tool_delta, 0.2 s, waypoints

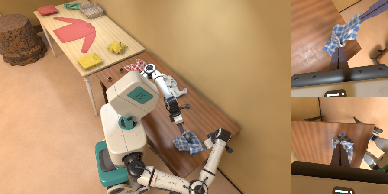R 424 1130 550, -4 97 25, -86 9 -50, 2. L 284 1132 651, 37 90 -23, 16 -30 -94, 2. Base. Camera 2118, 3 77 64, 100 -3 0

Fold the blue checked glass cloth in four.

R504487460507505505499 L539486466504498533498 B500500500
